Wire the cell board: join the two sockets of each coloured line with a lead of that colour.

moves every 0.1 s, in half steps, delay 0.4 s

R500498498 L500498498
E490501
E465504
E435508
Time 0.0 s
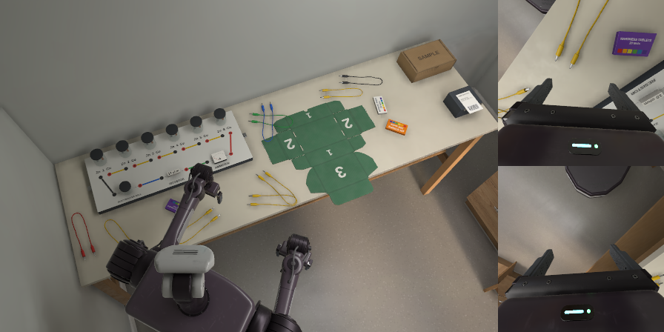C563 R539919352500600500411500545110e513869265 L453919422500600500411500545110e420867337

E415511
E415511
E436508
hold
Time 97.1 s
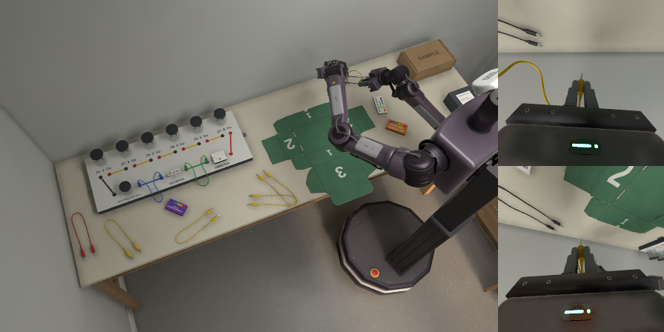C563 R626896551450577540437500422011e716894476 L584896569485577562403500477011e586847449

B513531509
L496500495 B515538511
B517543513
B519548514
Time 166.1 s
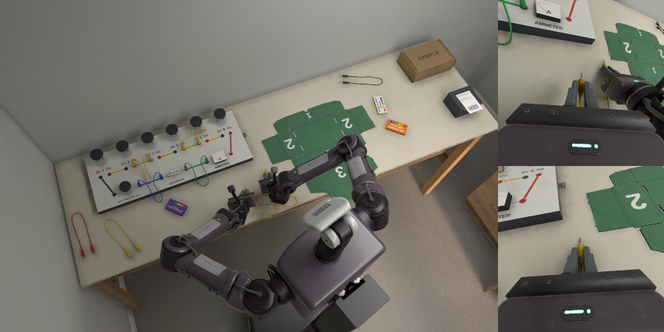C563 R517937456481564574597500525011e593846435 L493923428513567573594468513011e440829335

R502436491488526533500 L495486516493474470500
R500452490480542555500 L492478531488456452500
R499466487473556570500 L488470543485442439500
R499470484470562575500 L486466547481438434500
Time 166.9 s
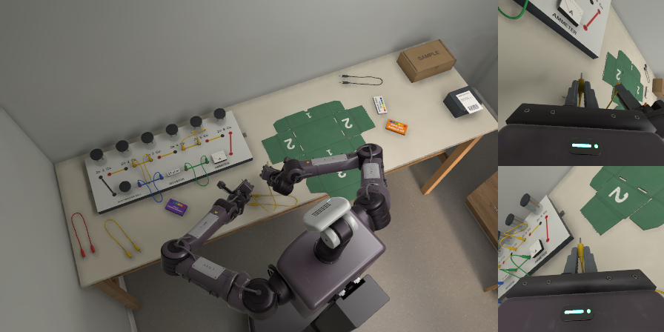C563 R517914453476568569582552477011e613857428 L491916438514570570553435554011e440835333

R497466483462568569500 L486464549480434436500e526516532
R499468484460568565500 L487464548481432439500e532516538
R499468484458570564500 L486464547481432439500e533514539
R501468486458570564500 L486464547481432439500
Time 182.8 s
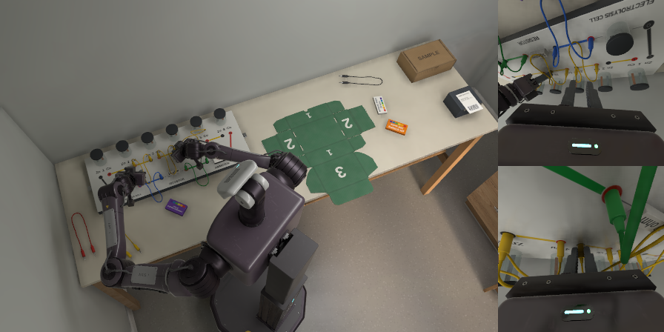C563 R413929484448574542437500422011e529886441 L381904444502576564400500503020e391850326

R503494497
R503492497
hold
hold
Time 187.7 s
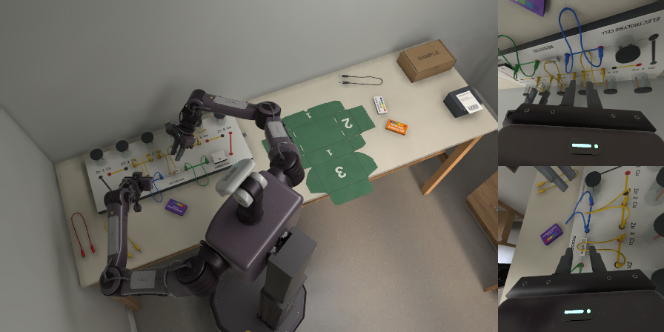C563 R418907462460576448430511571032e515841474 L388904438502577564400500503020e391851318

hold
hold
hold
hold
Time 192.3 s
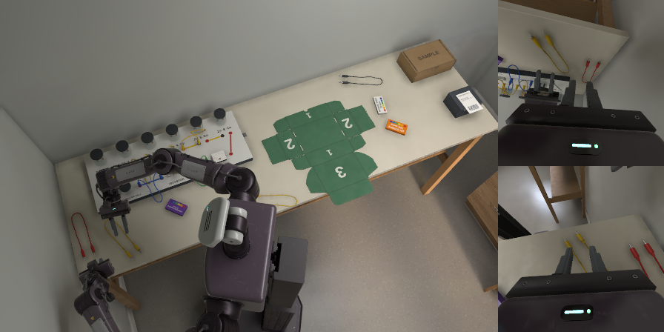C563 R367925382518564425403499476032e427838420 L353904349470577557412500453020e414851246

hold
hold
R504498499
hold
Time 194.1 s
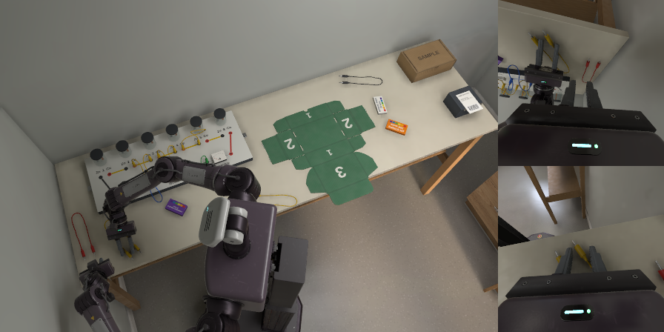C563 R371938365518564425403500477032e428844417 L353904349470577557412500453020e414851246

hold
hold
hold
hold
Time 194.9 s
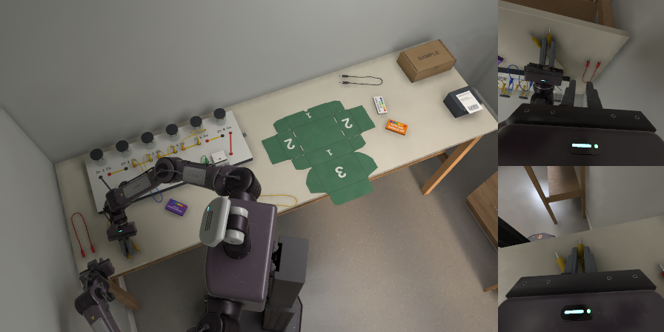C563 R371938365518564425403500477011e428845416 L353904349470577557412500453020e414851246

R504446499 L515500495476536540500
R504416501 L526500496465552556500
R504392501 L530500497456560564500
R506378501500504500500 L530500495450562565500
R506376501502520502500 L528502495447560561500
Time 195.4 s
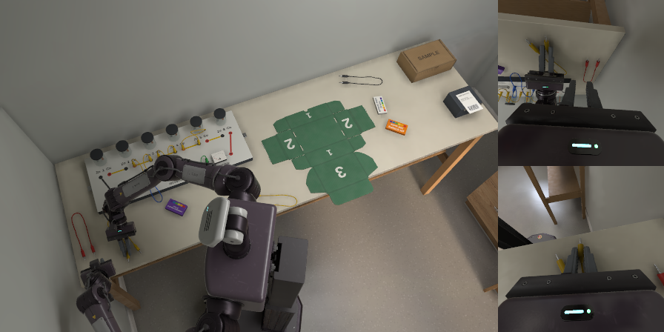C563 R371933364517564425403500477011e428841420 L354904349465577554407481468021e414850245

R504376499503538506500 L528502495445560558500e485470509
R502376500500552510500 L528502495442558554500
R502376500498564514500 L528502497440556553500
R500376502494568515500 L530502497437556551500
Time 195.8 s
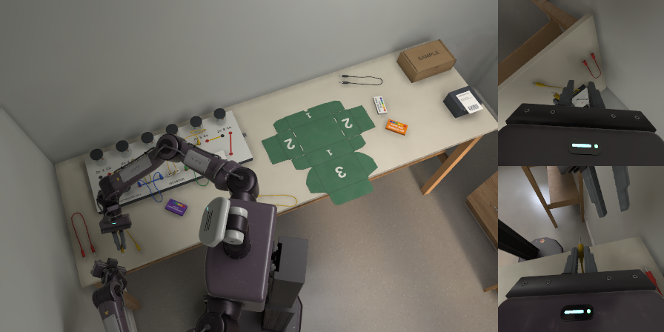C563 R371907364511565425401499484011e435827435 L360905348451575545427437525027e414845242

R493374505490570516500 L527502493433556550500
R469376521485570519500 L525504492429554546500e471462545
R442374544481568519500 L525502494428552542500e471462557
R425376561479566522500 L520502497440540532500e476476551
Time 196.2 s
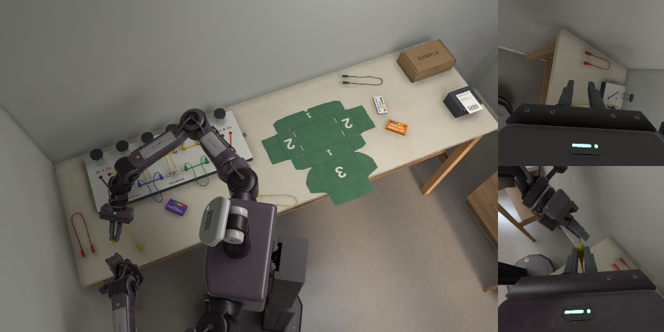C563 R371883365476565428403490524011e451824451 L365905347441572537470438573027e411840244

R416376567476566524500 L512502498457528521500
R414378569472564527500 L508500497478516512500
R418384566472560529500 L503498495492504503500
R430408554474552529500
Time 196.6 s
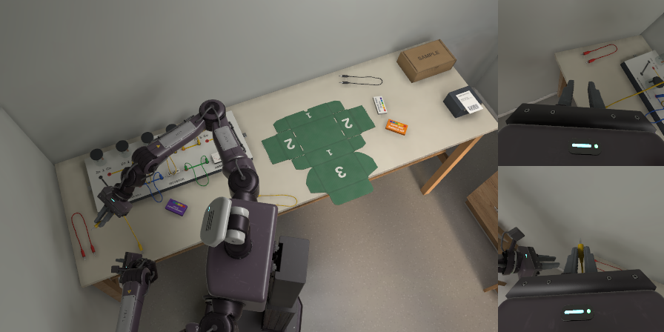C563 R360852375428548449436485576011e467821459 L371906346429565525524489596027e404831256

R448440541478540526500
R471470523486524516500
R491490508
R502496500500502502500
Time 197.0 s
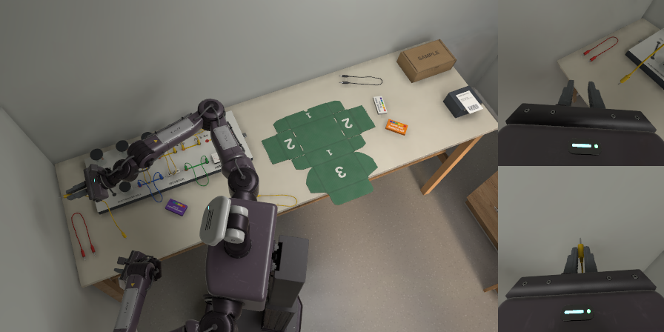C563 R341827390404522480479495598011e463821457 L372906346427564523531501595027e403831258

L504498499
R503500495
hold
hold
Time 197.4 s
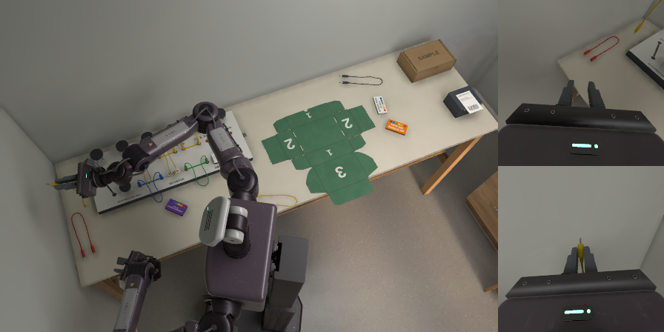C563 R337823393402514490490500599011e460822456 L372906346427565523530500595027e403831258

hold
hold
L504496497
hold
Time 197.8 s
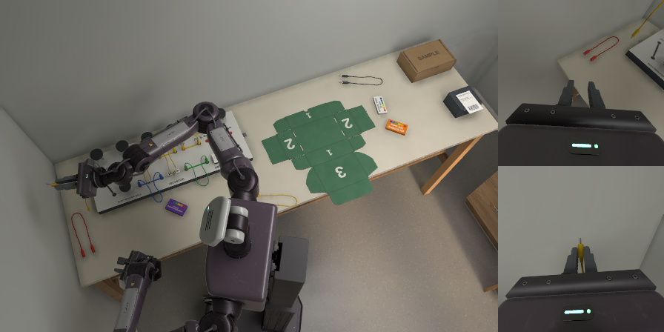C563 R337824393401514490490500599011e460822456 L372906346427565523530500595027e403831258

hold
L502500498
hold
L502498498
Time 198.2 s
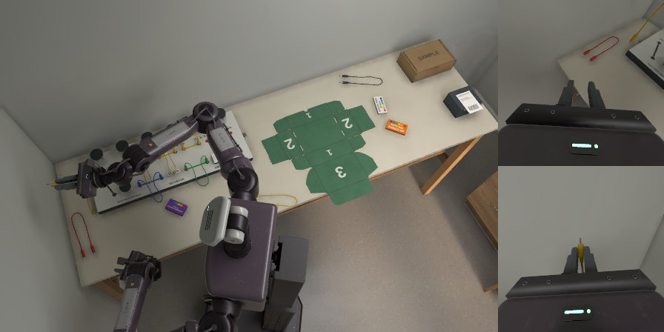C563 R337824393401514490490500599011e460822456 L372906346427564523530500595027e403831258

hold
hold
hold
hold
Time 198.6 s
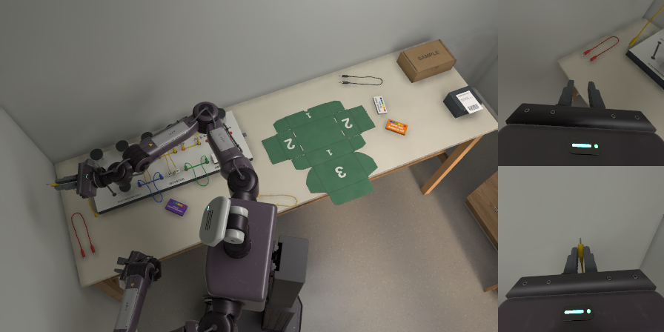C563 R337824393401514490490500599011e460822456 L372906346427565523530500595027e403831258

hold
hold
hold
hold
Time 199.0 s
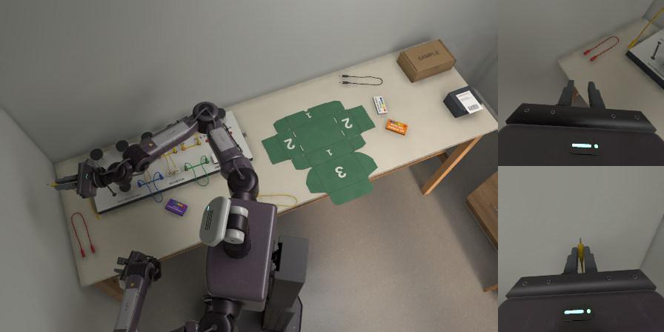C563 R337824393401514490490500599011e460822456 L372906346427565523530500595027e403831258

hold
hold
hold
hold
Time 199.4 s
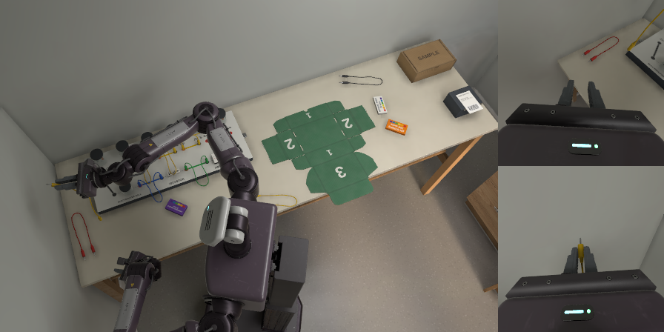C563 R337824393401514490490500599011e460822456 L372906346427565523530500595027e403831258

hold
hold
hold
hold
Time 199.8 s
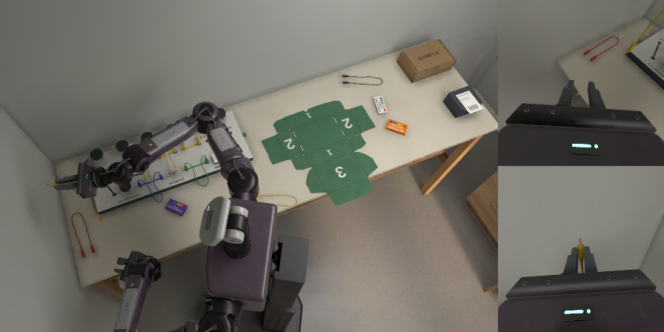C563 R337824393401514490490500599011e460822456 L372906346427565523530500595027e403831258

hold
hold
hold
hold
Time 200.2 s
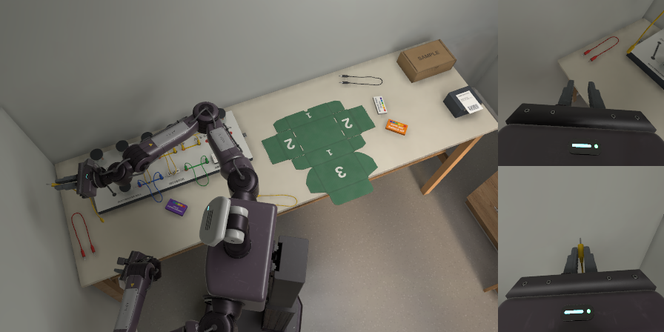C563 R337824393401514490490500599011e460822456 L372906346427565523530500595027e403831258

hold
hold
hold
hold
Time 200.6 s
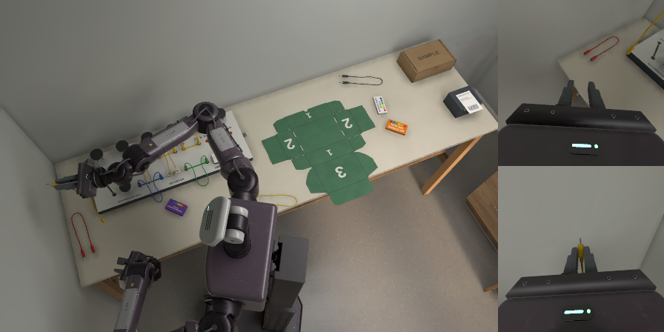C563 R337824393401514490490500599011e460822456 L372906346427565523530500595027e403831258

hold
hold
hold
hold
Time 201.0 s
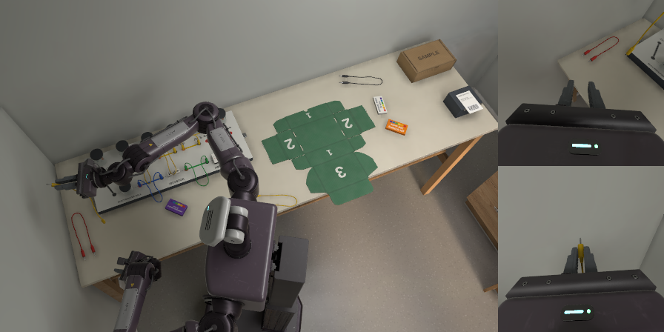C563 R337824393401514490490500599011e460822456 L372906346427565523530500595027e403831258

hold
hold
hold
hold
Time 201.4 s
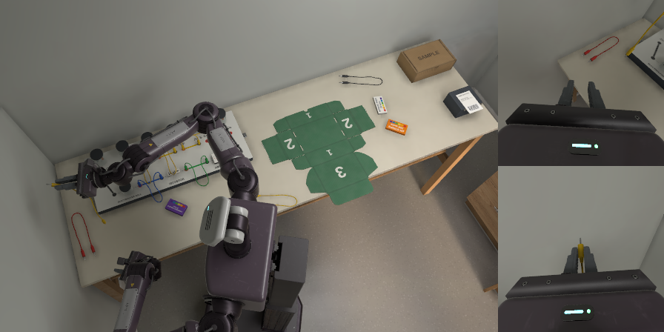C563 R337824393401514490490500599011e460822456 L372906346427565523530500595027e403831258

hold
R504502497
R504508497
R502526498
R502542498
R502560500500498500500
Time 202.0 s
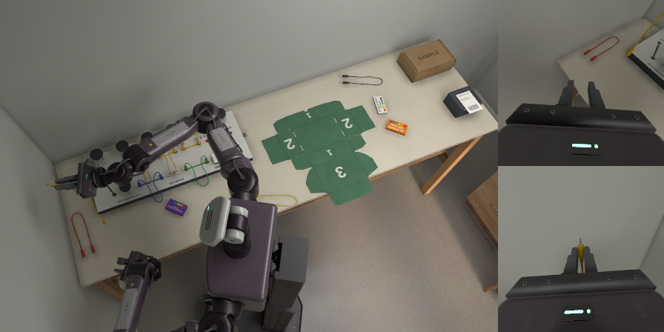C563 R337824393401514490490500599011e460822456 L372906346427565523530500595027e403831258

R504570497500492498500
R508574497501484496500
R513576494505478493500e513508506
R527576490505476493500
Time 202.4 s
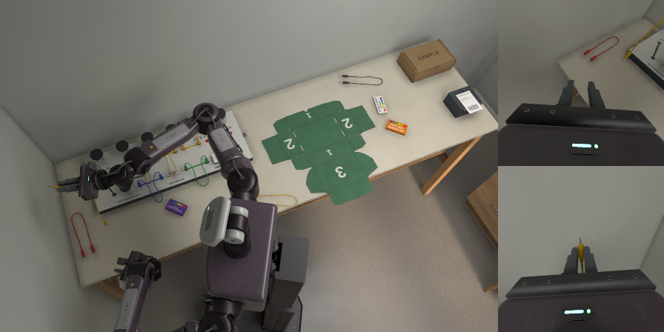C563 R337831393402514490489500599011e461825456 L372906346427565523530500595027e403831258

R544574485503474493500
R567576477503474493500
R584576470505474493500
R594576466505472493500
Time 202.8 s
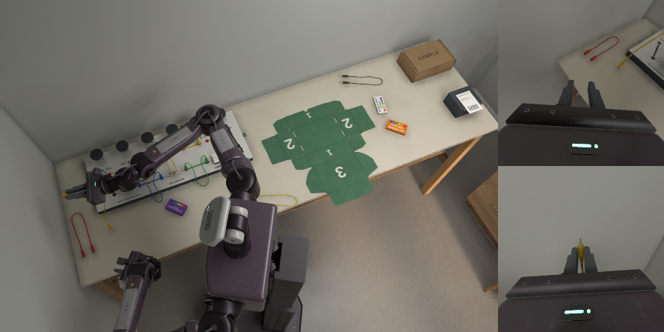C563 R339849392404518477477498597011e466828458 L372906346427564523530500595027e404832258

R596576466503472493500
R596576466503474493500
R596578466503474495500
R595578464503472495500
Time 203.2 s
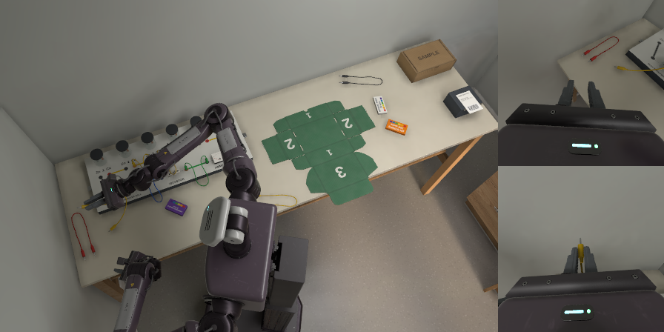C563 R354866387412524459458497591011e476830461 L372906346427565523530500595027e404832258

R596576466503472495500e516502501
R596572466501474496500
R596564468501474496500
R599550474503474495500
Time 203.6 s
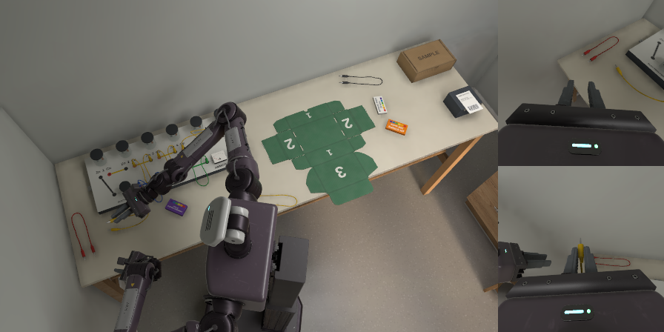C563 R376884380423529443440497580011e485832463 L372906346427565523530500595027e404832258

R598532482503474495500
R594516507501480496500
R586504530500488498500
R569500547
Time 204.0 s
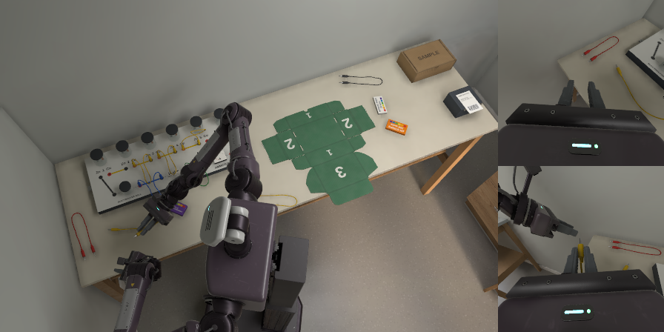C563 R394898374435532431427498568011e488832463 L372906346427565523530500595027e403831258

R550498555
R529500550
R515500540
R506500521
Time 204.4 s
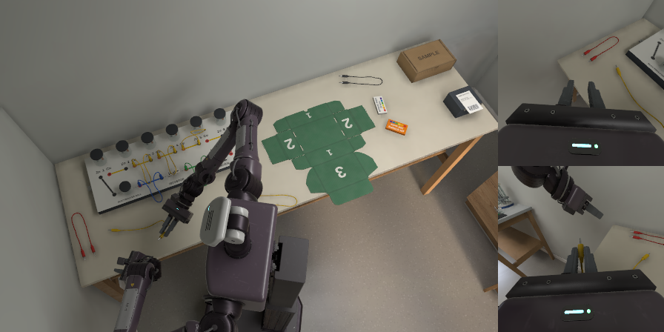C563 R417902377447534422417500556011e503825463 L372906346427565523530500595027e403831258

R503498506
R502498500
hold
hold
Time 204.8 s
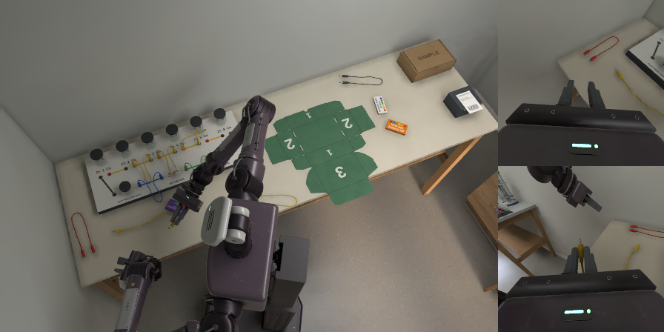C563 R423902388447534422417500556011e509821462 L372906346427565523530500595027e403831258

hold
hold
R500500498
hold
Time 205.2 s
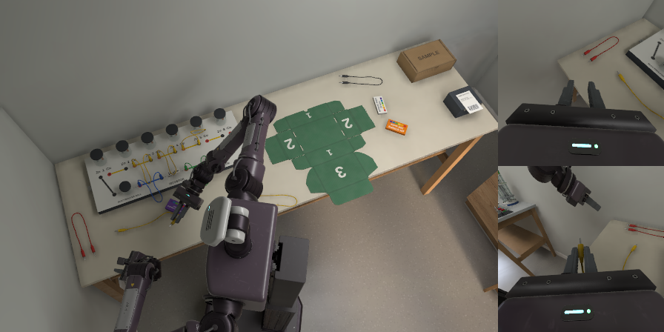C563 R423902388447534422417500556011e509821462 L372906346427565523530500595027e403831258

R500498498
hold
hold
R460512513 L506500509
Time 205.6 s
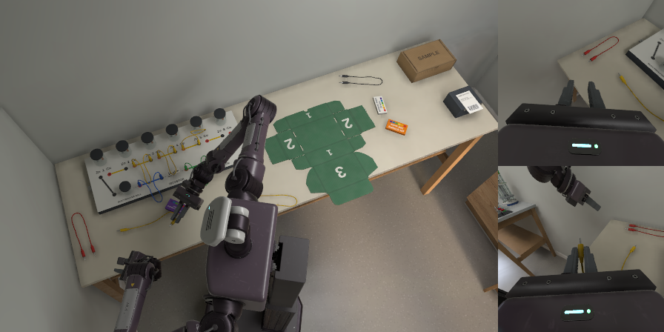C563 R422902388447534422417500556011e509821462 L372906346427565523530500595027e403831258

R412526533 L509504527502500500505
R377528565 L512512559
R371520588e415536500 L517518590500500500500
R425494585 L524520608
R493468566 L528520611
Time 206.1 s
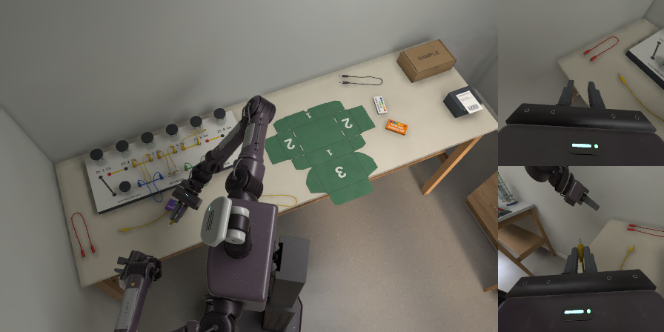C563 R416904391447534422417500556011e502826463 L373906348427564523530500595027e403833261

R530468536 L531522604
R532476509 L529528592
R516488497 L516542560
L505554528
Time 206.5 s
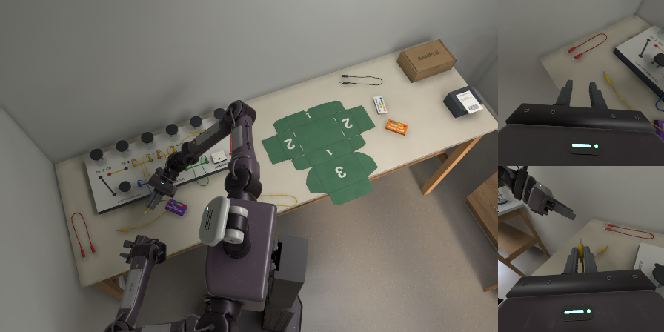C563 R394907406448534422417500555011e492829463 L375911365427565523530500595032e403841277

R497500496 L497550509
L500538500
L503520495
hold
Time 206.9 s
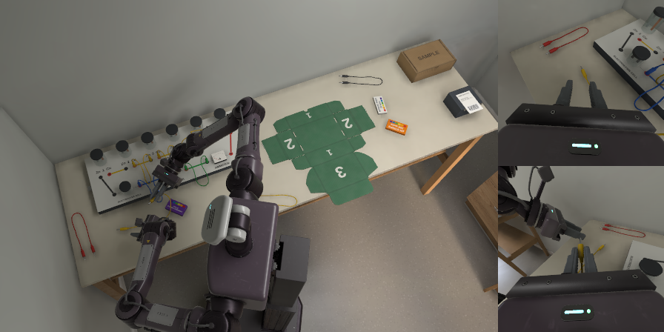C563 R400902412447534422417500556011e498826464 L381919386427565523530500595032e408847298

L504498497
hold
hold
hold
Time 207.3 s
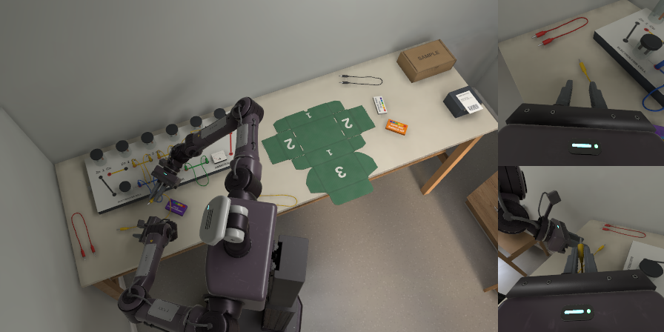C563 R399902411447534422417500556011e498826463 L380927387427565523530500595032e409848300

L496500501
L490504504
L477512510
L464520516
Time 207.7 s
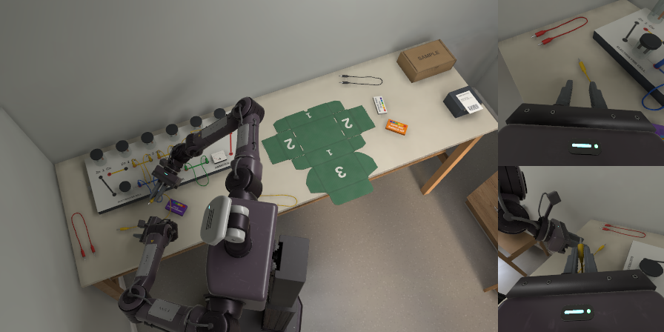C563 R399902412447534422417500556011e498826464 L380927387427565523531500595032e409848300

L452528518
L448532517
L452532514
L459526511
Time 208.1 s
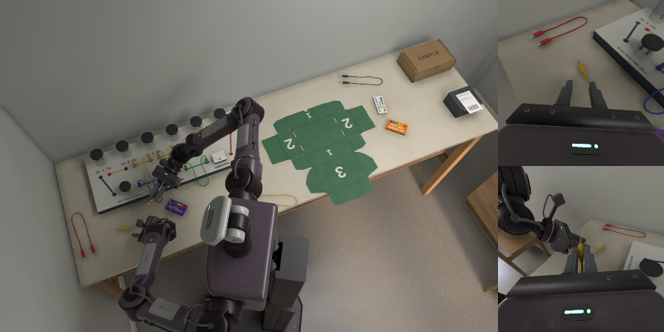C563 R399902411447534422417500556011e498826464 L376929389427565523530500595032e410847304

L474516504
L488506500e509516505
L498500498
hold
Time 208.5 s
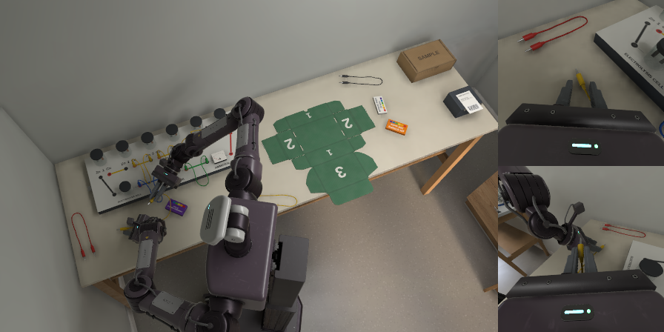C563 R399902412447534422417500556011e498826464 L365937393427565523530500595032e414849310

hold
L502500498500500502468
hold
hold
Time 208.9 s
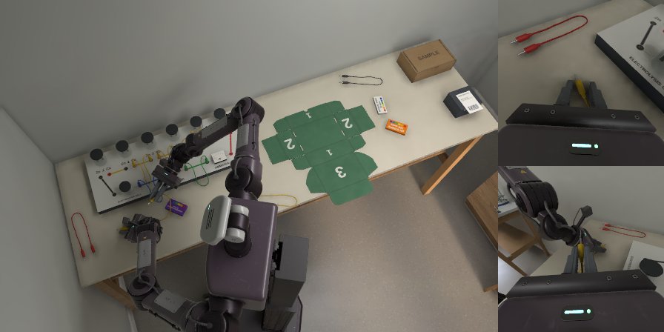C563 R399902411447534422417500556011e498826464 L362938394427565523530500595032e414851310

hold
hold
hold
hold
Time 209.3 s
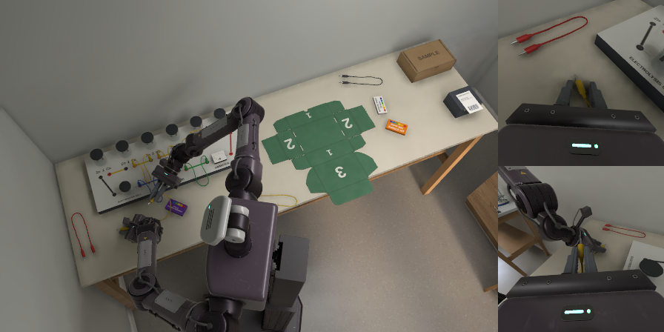C563 R399902412447534422417500556011e498826464 L362938394427564523530500595032e414851310

hold
hold
hold
L500488498
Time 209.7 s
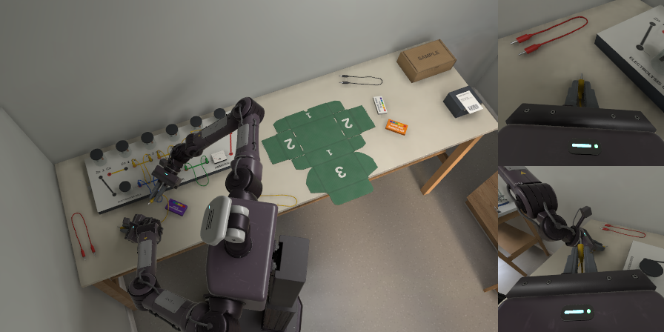C563 R399902412447534422417500556011e498826464 L362938394427564523530500595011e414851310

L500472498
L502440498
R501498496499502496500 L501418496502498498500
R497498492493512483500 L496420490511490494500
R486498490486524466500 L491438485525478490500
R471502485477538445500 L486458476540466485500
